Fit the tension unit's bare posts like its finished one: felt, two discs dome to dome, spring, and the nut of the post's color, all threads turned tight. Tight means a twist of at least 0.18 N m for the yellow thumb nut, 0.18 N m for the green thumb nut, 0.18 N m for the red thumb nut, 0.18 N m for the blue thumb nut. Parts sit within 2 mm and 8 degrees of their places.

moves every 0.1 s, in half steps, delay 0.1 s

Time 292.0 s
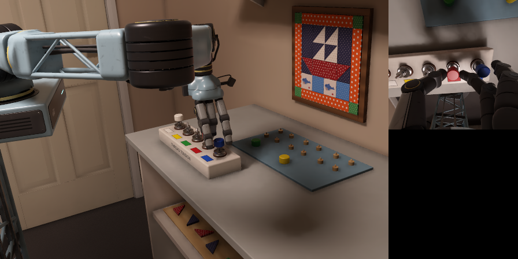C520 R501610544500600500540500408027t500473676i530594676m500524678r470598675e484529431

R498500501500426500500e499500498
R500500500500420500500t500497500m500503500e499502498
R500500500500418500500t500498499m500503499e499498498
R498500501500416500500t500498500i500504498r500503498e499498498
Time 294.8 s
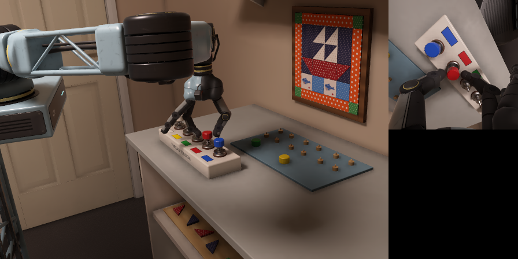C520 R501610544500600500400500508034t500470676i530624657m500528678r470625657e483526431

R500502500500418500500e500500500
R500500500500418500500e501498502
R500500500500418500500e501498502
R501500502500418500500e501500502
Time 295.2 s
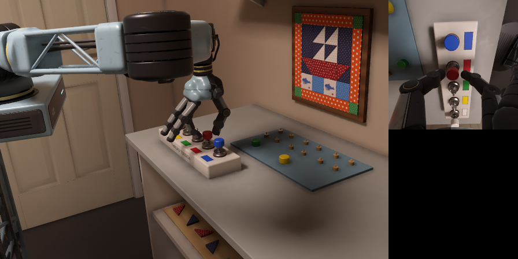C520 R501610544500600500414500450034t500470676i530624657m500528678r470625657e484526431

R500498500500418500500e500498500
R499500498500418500500e500500500
R500502500500424500500
R501502502500452500500e501500502
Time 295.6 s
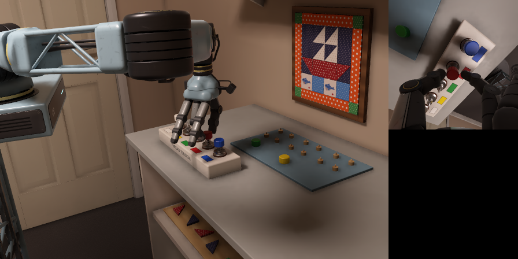C520 R501610544500600500456500410034t500470676i530624657m500528678r470625657e484526431

R500498500
hold
hold
R500500500500504500500t500502500m500498500
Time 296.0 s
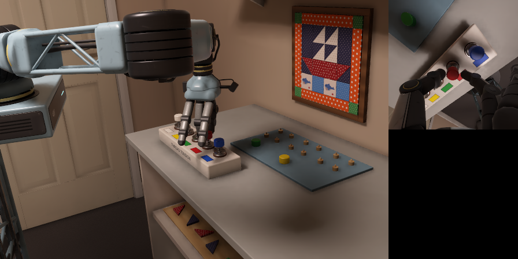C520 R501610544500600500463500407034t500470676i530624657m500528678r470625657e484526431

R500500500500506500500t500505500m500495500
R500500500500512500500
R500500500500520500500t500505500m500495500e501502502
R500500500500538500500t500499500m500495500e500504500
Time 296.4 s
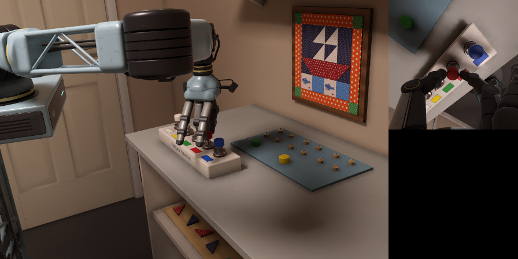C520 R501610544500600500455500411027t500473676i530624657m500524678r470625657e484526431

R500500500500556500500t500501500m500499500e500502500
R499500498500570500500t500505499i500498502m500494498r500498502e499502498
R500500500500578500500t500510497i500495505m500489496r500493506e500502500
R498500501500580500500t500511496i500493506m500485494e501500502
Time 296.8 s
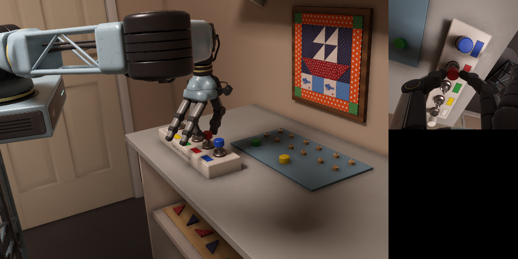C520 R501610544500600500423500436026t500474676i530624657m500523678r470624658e483526431

R498500501500580500500i500492506m500486495r500492506e501500502
R498500501500580500500t500510497i500492506m500485495r500492506e500500500
R500500500500580500500i500492506r500492506e500502500
R500498500500580500500i500492505r500492505e500502500
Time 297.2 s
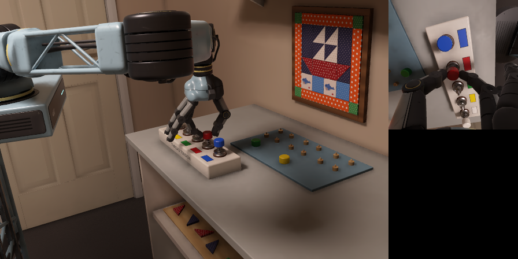C520 R501610544500600500400500497024t500475676i530614666m500522678r470613666e484526431

R500500500500580500500i500492505r500492505e500500500
R498500501500580500500i500492505r500492505e500500500
R498498501500580500500i500492505r500492505e500502500
R500500500500580500500i500492505r500492505e500502500
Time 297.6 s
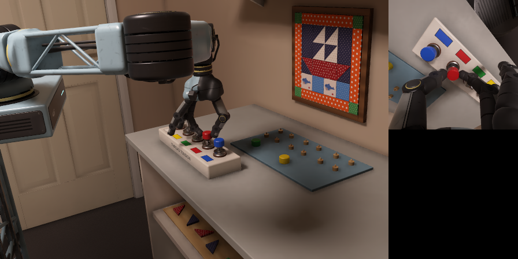C520 R501610544500600500415500553024t500475676i530604672m500522678r470604672e484527431

R500500500500580500500i500493504r500494503e500500500
R500498500500582500500e500500500
R500500500500582500500e500502500
R500500500500580500500r500498501e500502500
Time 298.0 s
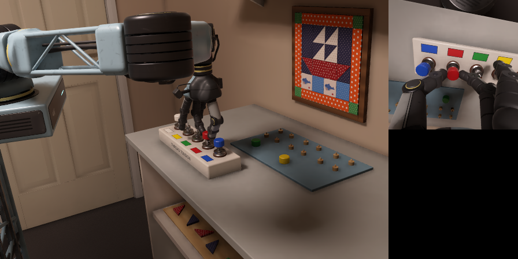C520 R501610544500600500460500592024t500475676i530598675m500522678r470598675e484527431

R500498500500580500500e500502500
R500500500500580500500e500502500
R500500500500580500500e501500502
R500498500500580500500e501502502
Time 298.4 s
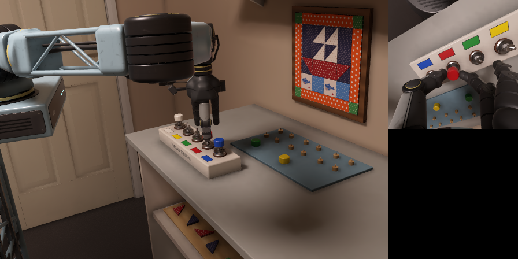C520 R501610545500600500517500599024t500475676i530598676m500522678r470596676e484527431

R500500500500580500500e500502500
R500500500500580500500e500502500
R500498500500580500500e500504500
R500498500500580500500
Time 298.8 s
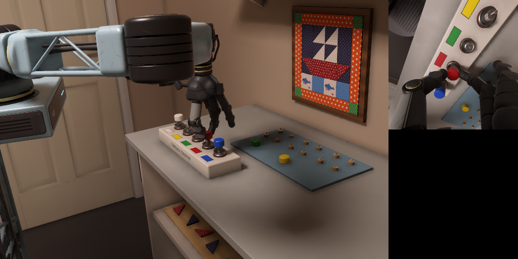C520 R501610545500600500569500572024t500475676i530598676m500522678r470596676e484528431

R499500498500582500500e499502498
R499500498500582500500e499506496
R499498498500580500500e499504496
R500498500500580500500e501502502
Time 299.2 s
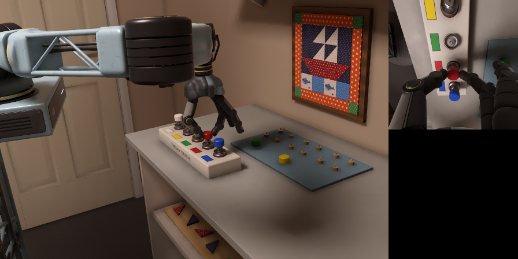C520 R501610545500600500598500521024t500475676i530598676m500522678r470596676e484528431

R500500500500580500500e500502500
R499500498500580500500e499502496
R499498498500580500500e499502496
R499498498500580500500
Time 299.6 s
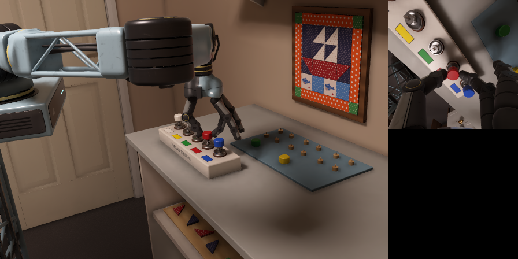C520 R501610545500600500593500463024t500475676i530598676m500522678r470596676e484529431

R499500498500580500500e499502498
R499500498500580500500e499508498
R499498498500580500500
R499498498500580500500e498500501
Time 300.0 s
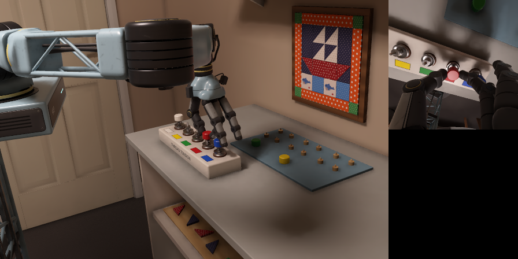C520 R501610544500600500557500418024t500475676i530598676m500522678r470596676e484529431

R499498498500576500500e500504500
R499498498500548500500
R498500501500518500500
R498500501
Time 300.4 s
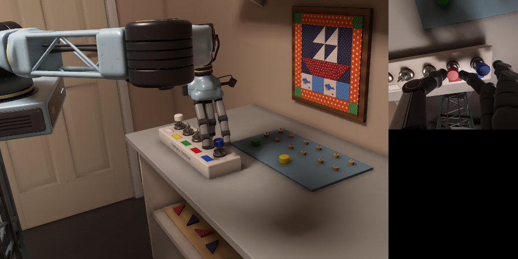C520 R501610544500600500523500403024t500475676i530598676m500522678r470596676e484529431

hold
Rt500508497m500489496
R500498500500496500500t500503499m500496499
R500498500500490500500t500499500m500501500
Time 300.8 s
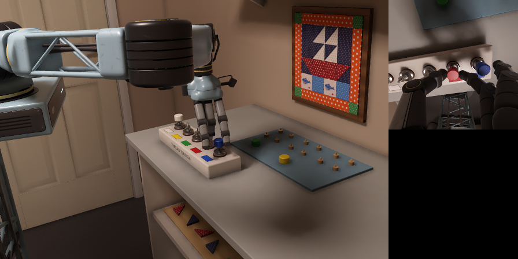C520 R501610544500600500524500403024t500474676i530598676m500522678r470596676e484529431

R500500500500474500500e499502498
R498500501500458500500t500499500
R498500501500440500500t500499500m500501500e499500498
R500498500500426500500t500497500m500502500e499500498
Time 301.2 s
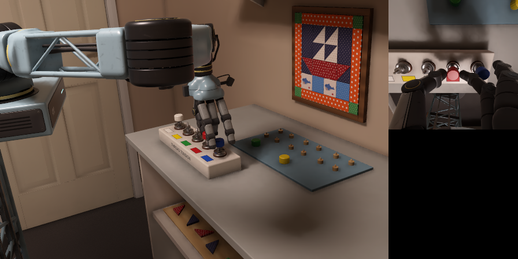C520 R501610544500600500551500414028t500473676i530598676m500524678r470596676e484529431

R500500500500418500500t500496500m500504500e499502498
R500500500500416500500t500497500i500502499r500502499e499498503
R498502501500418500500i500514492r500515492e501498502
R498498501500418500500i500516490r500520487e500498500
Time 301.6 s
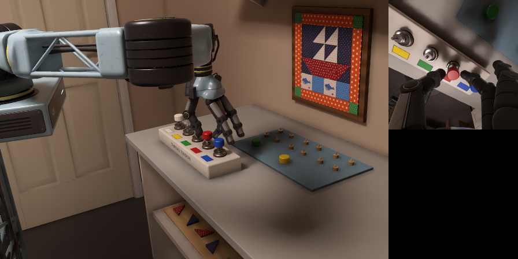C520 R501610545500600500591500458035t500470676i530600674m500528678r470599675e484529431

R500498500500418500500i500516490r500520487e501496502
R498504501498418501500i500513490r500515488e501500504
R500500500500418500500i500512491r500510492e501498502
R500498500500418500500i500508493r500506495e500498500
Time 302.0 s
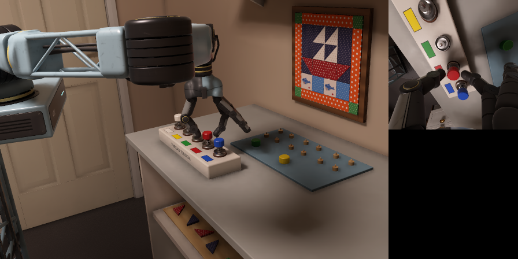C520 R501610545500600500598500518035t500469676i530619662m500528678r470621660e484528431

R500498500500418500500r500504497e501494502
R498504501500418500500i500503498e499502498
R500498500500418500500e499500498
R499498498500418500500e499498498
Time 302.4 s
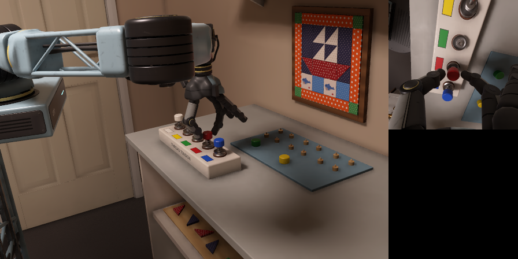C520 R501610545500600500571500571035t500469676i530625657m500528678r470625657e484528431

R500502500500418500500e499502498
R500500500500418500500i500501499
R499500498500418500500e499496498
R500500500500418500500i500502498e500502500
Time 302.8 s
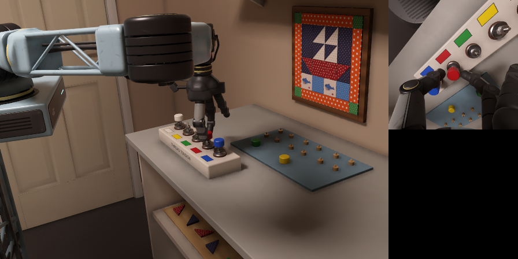C520 R501610544500600500518500598035t500469676i530623658m500528678r470625657e484527431

R500500500500418500500e499500498
R500500500499418498500e500500500
R499500498499418498500
R499500498500418500500e500498500
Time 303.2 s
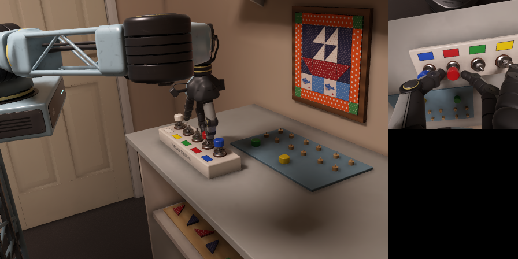C520 R501610544500600500459500591035t500469676i530623659m500528678r470625657e483527431

R500500500498418501500e500502500
R500500500500418500500i500503497
R500502500500418500500e499500498
R502496499500418500500e500498500
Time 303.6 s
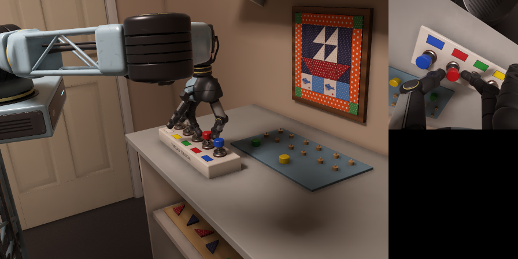C520 R501610544500600500414500551035t500469676i530623659m500528678r470625657e483526431

R500502500500418500500e501500502
R501502502500418500500e501500502
R502496499499418498500e500498500
R501500497499418498500
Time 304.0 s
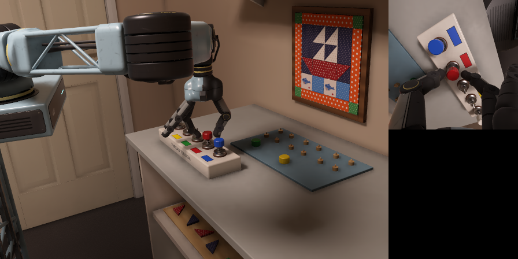C520 R501610544500600500400500493035t500469676i530622659m500528678r470625657e483526431

R500502500500418500500e499496498
R501500502500418500500e501500504
R501500502500418500500e501502504
R500500500500418500500e500502500
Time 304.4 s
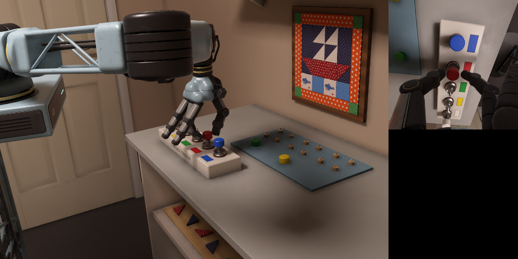C520 R501610544500600500422500437035t500469676i530622659m500528678r470625657e484526431

R500498500500418500500e500502500
R500498500500424500500
R500500500500452500500e500498500
R500500500500482500500
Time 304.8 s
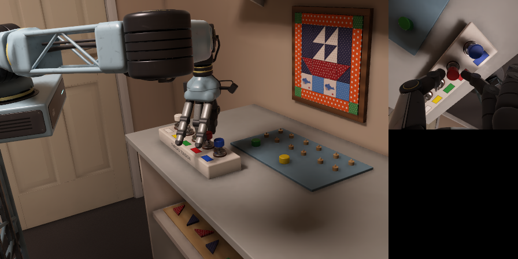C520 R501610544500600500463500407035t500469676i530622659m500528678r470625657e484526431

hold
hold
R500500500500504500500t500503500i500502498m500498500
R500500500500508500500t500506500m500494500
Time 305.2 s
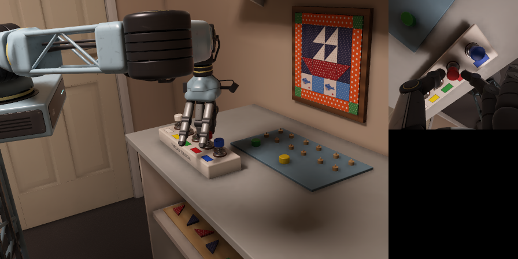C520 R501610544500600500463500407035t500470676i530622659m500528678r470625657e484526431

R500500500500512500500
R500500500500520500500t500506500m500494500e500502500
R500500500500538500500t500501500m500494500e501504502
R499500498500556500500t500505498m500493498e499504498
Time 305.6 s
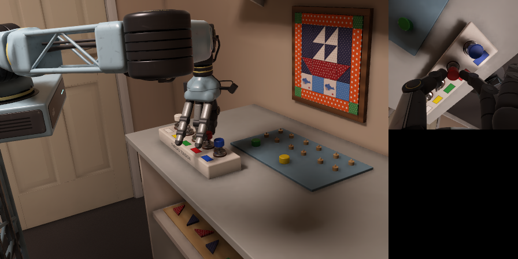C520 R501610544500600500448500414026t500474677i530621660m500523679r470625657e484526431

R497500499500572500500t500512495i500499500m500483493r500496503e499502498
R500500500500580500500t500520492i500496503m500473487r500492506e500502500
R500500500500582500500t500521492i500493506m500472487r500492507e500502500
R500498500500582500500i500494505r500492506e499502498
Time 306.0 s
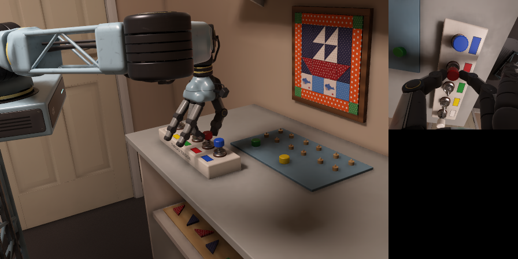C520 R501611544500600500411500455023t500475676i530614666m500521678r470618662e483527431

R500498500500582500500i500495503m500472488r500492506e499500498
R500498500500582500500i500496503r500491506e499500498
R497498499500582500500i500498502e499500498
R497498499500582500500e499502498
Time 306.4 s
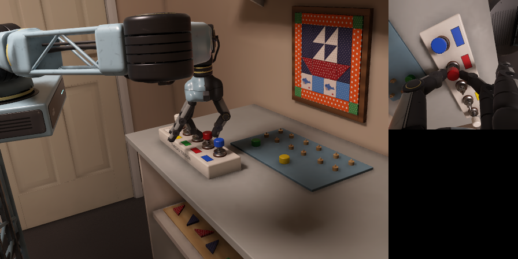C520 R501611544500600500401500514023t500475676i530608671m500521678r470604673e483527431

R498498501500582500500
R498498501500584500500i500498501r500505497e500502500
R498498501500584500500i500496502
R499498498500582500500e499504498
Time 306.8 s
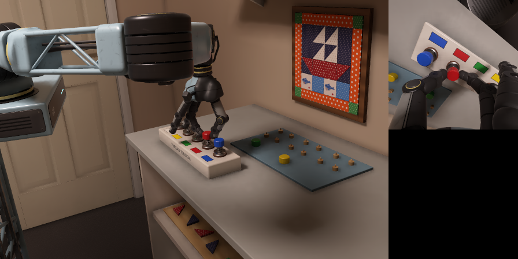C520 R501611544500600500427500568023t500475676i530606671m500521678r470605672e483527431

R500498500500582500500i500496502
R500498500500582500500i500495502e501500502
R498498501500582500500e501504502
R498498501500582500500i500495502e501504502
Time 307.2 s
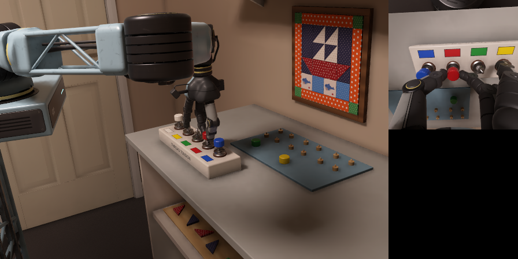C520 R501611545500600500479500598023t500475676i530600674m500522678r470608670e484527431

R500498500500582500500i500494502e501500502
R500498500500582500500e501500502
R500498500500584500500e501500502
R500498500500584500500e501500502
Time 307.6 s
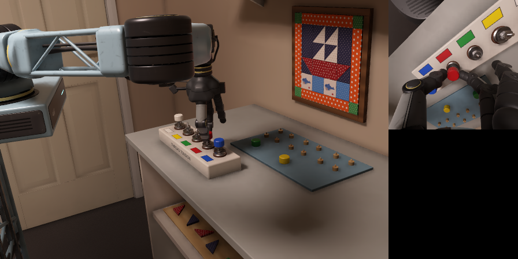C520 R501611545500600500531500595023t500475676i530595676m500522678r470608670e484528431

R498498501500582500500e501500502
R500498500500582500500e500502500
R500498500500582500500e501504497
R500498500500582500500
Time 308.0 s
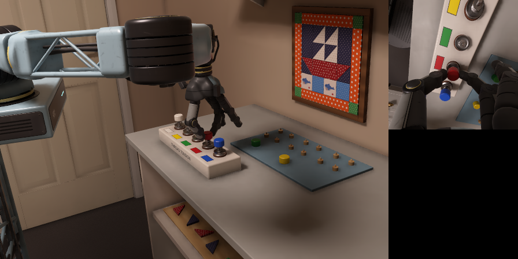C520 R501611545500600500584500554023t500475676i530594676m500522678r470608670e484528431

R500498500500582500500e500498500
R500496500500584500500e499506498
R500498500501584502500
R500498500500580500500e500500500
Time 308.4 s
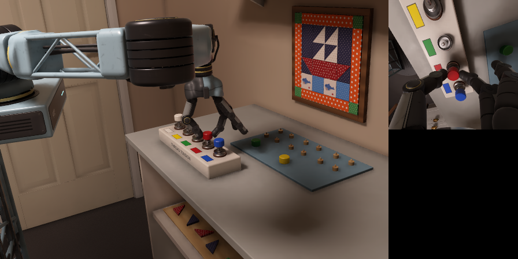C520 R501611545500600500600500496023t500476676i530594676m500522678r470608670e484529431

R500498500500566500500
R500498500500550500500e501506496
R500498500500542500500
R500498500500542500500
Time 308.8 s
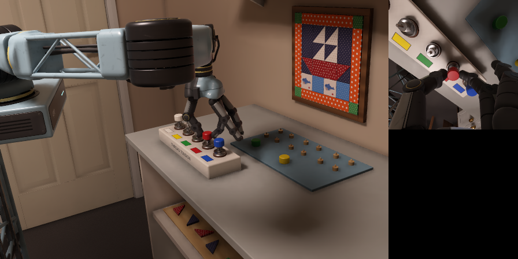C520 R501611545500600500590500456023t500476676i530594676m500522678r470608670e484529431

R500498500500542500500e499502498
R500498500500542500500
R499498498500542500500e498506494
R500498500500542500500
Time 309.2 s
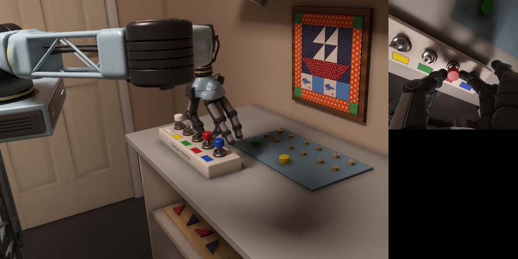C520 R501611545500600500573499431023t500476676i530594676m500522678r470608670e484529431

R500498500500542500500
R500498500500540500500e500502500
R499498498500532500500
R499498498503522501500
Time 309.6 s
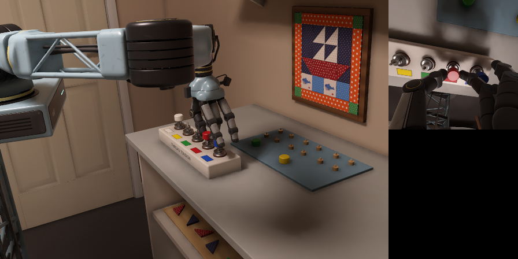C520 R501611545500600500551499414023t500475676i530594676m500522678r470608670e484530431

R500498500500516500500
R500500500500500500500
hold
hold
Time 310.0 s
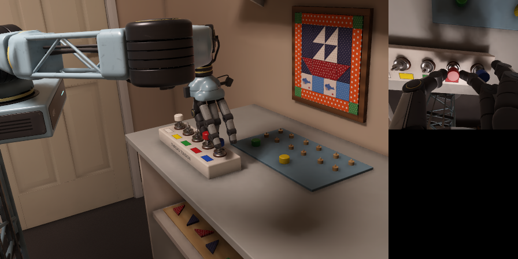C520 R501611545500600500549500413023t500475676i530594676m500522678r470608670e484529431

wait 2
R500498500t500517494m500473489
R500496500t500508498m500487496
Rt500499500m500500501
Rm500501500
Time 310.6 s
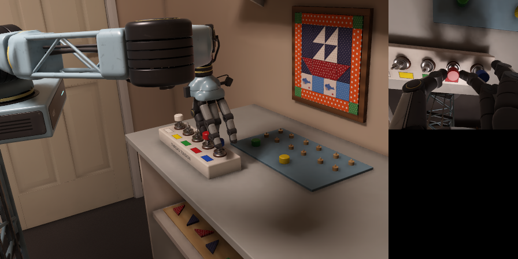C520 R501610545500600500549500413025t500475676i530594676m500523679r470608670e484529431

hold
Rt500500499m500500499
R500496500t500499499i500504498m500502499r500502499
R500490500t500495499i500509496m500506499r500505497
R503476501t500490500i500519490m500510499r500510492e499494498
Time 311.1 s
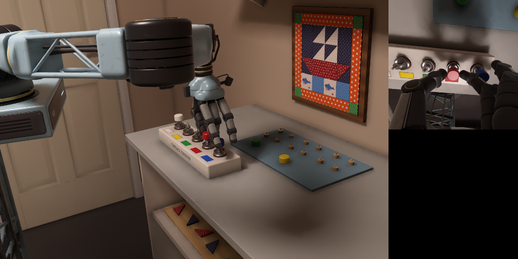C520 R501610545500600500549500413029t500473676i530596675m500525678r470608670e484528431

R513464506500498500500t500492500i500517490m500507500r500510492e503486508
R543468519500496500500t500496500i500515490r500512491e514484527
R574478535500494500500i500512491r500509493e525490546
R600488547500490500500r500506495e534502558
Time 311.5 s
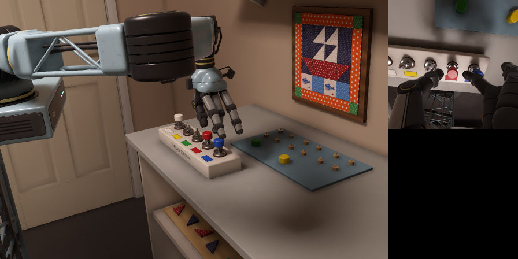C520 R507604547500600500550500414044t500465676i530615664m500533678r470620661e486526436

R612498551500488500500i500506495m500499500r500503497e536508570
R617506554500488500500i500505497e538508576
R607518551499488498500r500501499e533516573
R581532537501492497500e524520555
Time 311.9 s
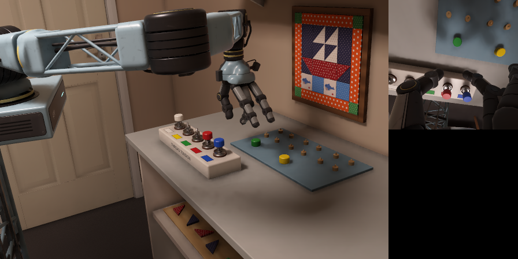C520 R531603558499600500557501418043t500465676i530623658m500532678r470624657e494528451

R548554521501496497500e515532531
R522554509e507530513
R505552502e501530504
R500534500e500514500
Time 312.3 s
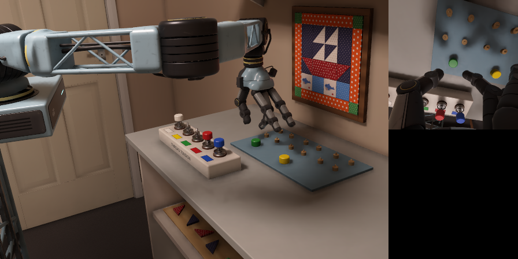C520 R540613562499600500560500420043t500465676i530624657m500532678r470625657e496534456

R497524499e500510500
R499514498e500508500
R500508500
hold
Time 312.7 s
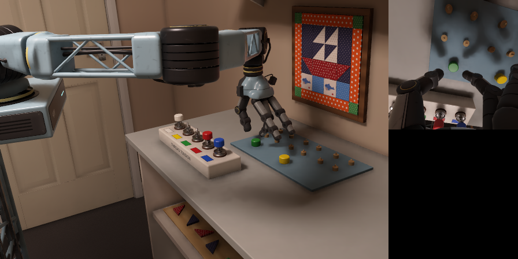C520 R540618562500600500560500420043t500465676i530624657m500532678r470625657e496536456

hold
hold
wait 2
R502516499
R502532499
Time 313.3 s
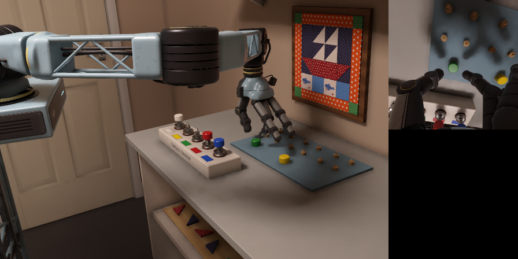C520 R540618562500600500560500420043t500465676i530624657m500532678r470625657e496536456

R502536499
R500528500
R500520500
R500514500
